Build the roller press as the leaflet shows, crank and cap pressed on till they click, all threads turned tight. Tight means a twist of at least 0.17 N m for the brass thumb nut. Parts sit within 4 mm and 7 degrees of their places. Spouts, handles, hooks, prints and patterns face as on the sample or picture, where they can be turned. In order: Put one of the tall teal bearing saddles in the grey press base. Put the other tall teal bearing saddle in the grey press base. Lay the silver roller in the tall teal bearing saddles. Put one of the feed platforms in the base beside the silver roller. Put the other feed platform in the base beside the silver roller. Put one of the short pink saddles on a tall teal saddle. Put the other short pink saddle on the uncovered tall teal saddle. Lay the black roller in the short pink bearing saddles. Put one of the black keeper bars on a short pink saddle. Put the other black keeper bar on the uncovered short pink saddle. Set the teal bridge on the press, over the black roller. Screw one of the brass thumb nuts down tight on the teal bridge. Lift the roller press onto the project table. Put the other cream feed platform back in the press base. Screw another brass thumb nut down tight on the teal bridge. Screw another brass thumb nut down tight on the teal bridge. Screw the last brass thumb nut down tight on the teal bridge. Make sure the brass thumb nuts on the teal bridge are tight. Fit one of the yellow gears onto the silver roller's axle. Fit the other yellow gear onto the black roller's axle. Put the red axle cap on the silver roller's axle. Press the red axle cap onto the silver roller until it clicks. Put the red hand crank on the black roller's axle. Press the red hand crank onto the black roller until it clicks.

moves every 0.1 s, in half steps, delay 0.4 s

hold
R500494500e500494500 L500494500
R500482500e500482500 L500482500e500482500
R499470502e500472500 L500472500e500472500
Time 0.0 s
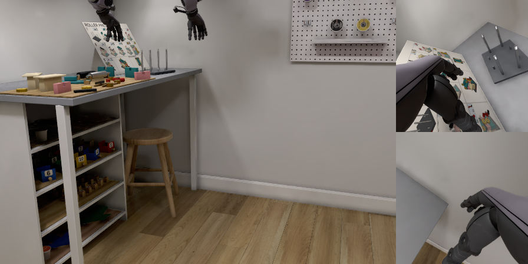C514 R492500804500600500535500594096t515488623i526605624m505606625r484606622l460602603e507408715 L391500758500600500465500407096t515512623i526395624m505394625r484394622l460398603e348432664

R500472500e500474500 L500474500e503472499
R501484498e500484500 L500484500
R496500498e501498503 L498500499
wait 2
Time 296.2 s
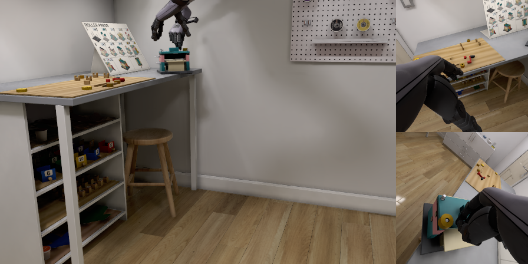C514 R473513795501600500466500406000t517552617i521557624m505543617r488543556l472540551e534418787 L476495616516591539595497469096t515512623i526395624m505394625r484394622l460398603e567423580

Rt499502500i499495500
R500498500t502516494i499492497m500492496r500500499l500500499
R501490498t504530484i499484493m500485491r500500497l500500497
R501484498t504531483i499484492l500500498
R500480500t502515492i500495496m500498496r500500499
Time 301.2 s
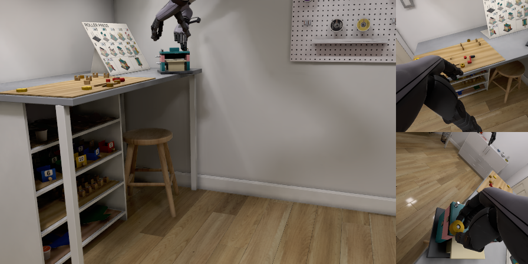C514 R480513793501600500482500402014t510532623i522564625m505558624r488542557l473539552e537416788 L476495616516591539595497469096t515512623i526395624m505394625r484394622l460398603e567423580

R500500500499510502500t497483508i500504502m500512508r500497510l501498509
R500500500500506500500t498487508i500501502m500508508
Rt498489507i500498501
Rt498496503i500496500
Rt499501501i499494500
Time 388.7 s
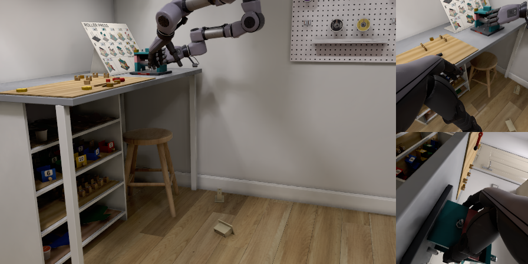C514 R448531763422535552443496418069t517496625i524586625m505575625r486579622l462596606e563482720 L470524639529591530576497435096t515512623i526395624m505394625r484394622l460398603e540451571

Ri500505499m500514500
Rr499507500
hold
hold
hold
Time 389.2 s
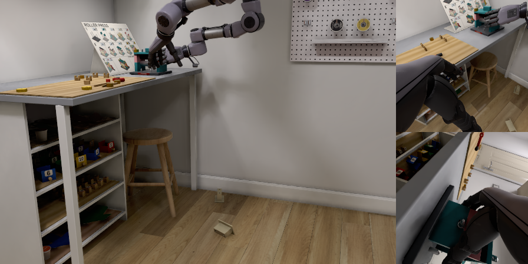C514 R448532763423535553443497418096t515487623i526603625m505599626r485599622l460603602e563482720 L470524639529591530576497435096t515512623i526395624m505394625r484394622l460398603e540451571

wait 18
R503500499
R503502499
hold
R500500500
hold
hold
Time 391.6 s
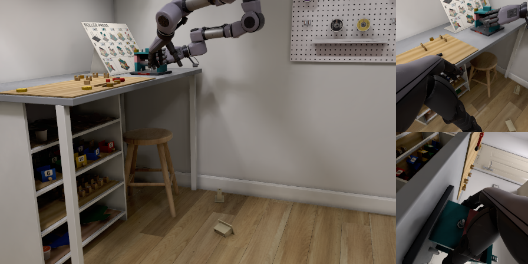C514 R448532763423535553443497418096t515488623i526605624m505606625r484606622l460603603e563482720 L470524639529591530576497435096t515512623i526395624m505394625r484394622l460398603e540451571

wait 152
R501500498
R509498495
R518496491
R527496486
R534494481
R539494479
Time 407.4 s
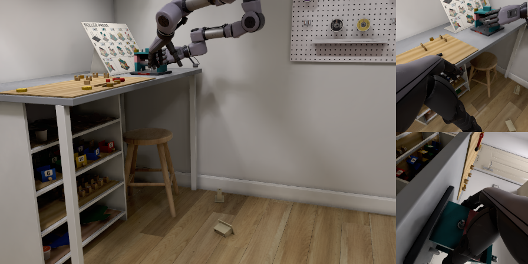C514 R449532762423535553443497418096t515488623i526605624m505606625r484606622l460603603e563482720 L470524639529591530576497435096t515512623i526395624m505394625r484394622l460398603e540451571

R539494479
R534494481
R530494484
R527494486
R521496490
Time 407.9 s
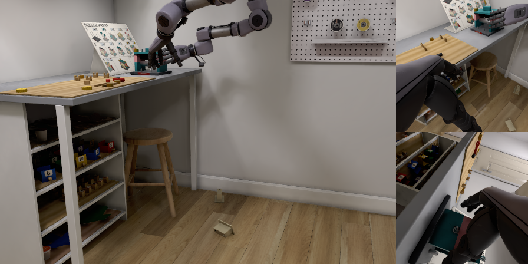C514 R457530758423535553443497418096t515488623i526605624m505606625r484606622l460603603e571480717 L470524639529591530576497435096t515512623i526395624m505394625r484394622l460398603e540451571

R514498494
R509498495
hold
hold
hold
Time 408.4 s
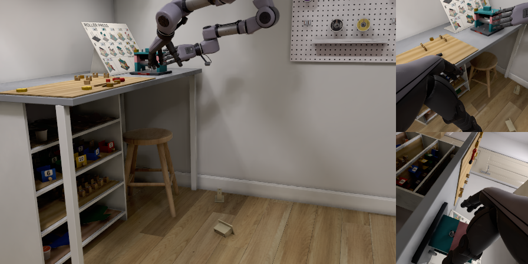C514 R464529754423535553443497418096t515488623i526605624m505606625r484606622l460603603e579477714 L470524639529591530576497435096t515512623i526395624m505394625r484394622l460398603e540451571

R500500500
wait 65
R510496498487504494500
R522494495473510487500
R537490494460516482500
R546488493449522477500
R552488494444528474500
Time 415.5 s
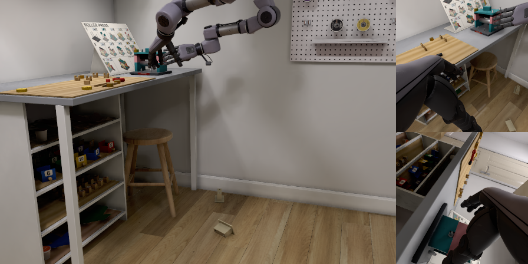C514 R465529754423535553443497418096t515488623i526605624m505606625r484606622l460603603e581476714 L470524639529591530576497435096t515512623i526395624m505394625r484394622l460398603e540451571

R549488495444532474500
R549490495445534475500
R551490496447538476500
R550492498449542477500
R547492499452544479500
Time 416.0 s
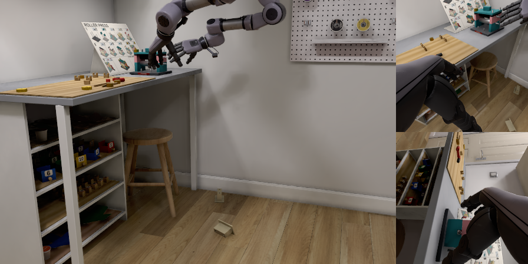C514 R476527752440567544428479433096t515488623i526605624m505606625r484606622l460603603e587473709 L470524639529591530576497435096t515512623i526395624m505394625r484394622l460398603e540451571

R545492500453548481500
R542494501457550483500
R541494502459554484500
R539494506460556487500
R536494509462558490500
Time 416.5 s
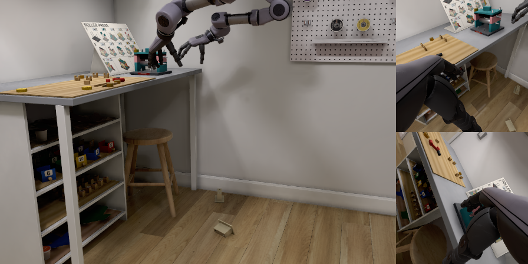C514 R490526751470593521406475475096t515488623i526606624m505606625r484606622l460603603e594469707 L470524639529591530576497435096t515512623i526395624m505394625r484394622l460398603e540451571

R535496511464560491500
R530496511470560494500
R530496512471562495500
R528496516473564500500
R524496519476564504500
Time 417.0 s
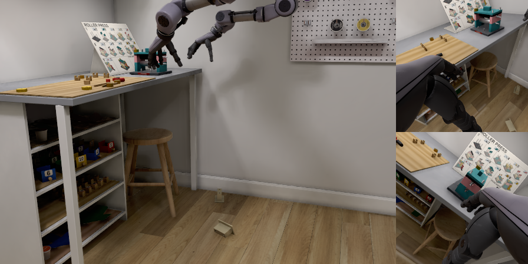C514 R502524751486599494406489531096t515488623i526606624m505606625r484606622l460603603e599464706 L470524639529591530576497435096t515512623i526395624m505394625r484394622l460398603e540451571

R523496520479566505500
R522496522482568509500
R521496521485566513500
R520496523488564516500
R518496527490566520500
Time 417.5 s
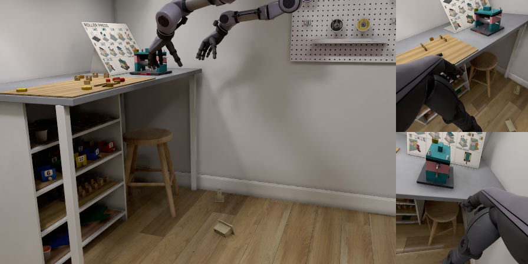C514 R510523754479595477437505578096t515488623i526606624m505606625r484606622l460603603e603461704 L470524639529591530576497435096t515512623i526395624m505394625r484394622l460398603e540451571

R518498527491564522500
R515498523495558524500
R514498520497552525500
R512500517497542523500
R509500513498532517500
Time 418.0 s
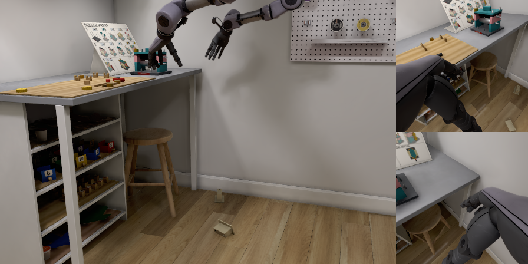C514 R514522761455588484492514599096t515488623i526606624m505606625r484606622l460603603e604459699 L470524639529591530576497435096t515512623i526395624m505394625r484394622l460398603e540451571

R506500510498524513500
R504500506500516509500
hold
hold
hold
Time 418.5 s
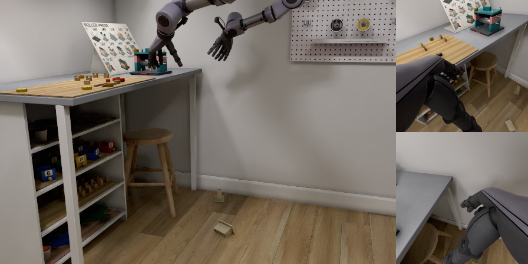C514 R517521767436576505531520593096t515488623i526606624m505606625r484606622l460603603e604458696 L470524639529591530576497435096t515512623i526395624m505394625r484394622l460398603e540451571

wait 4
Rr501489501l501497502
Rr504458494l505477507
Rr505441471l511447497
Rr503451447l512440468
Rr501478454l507463452
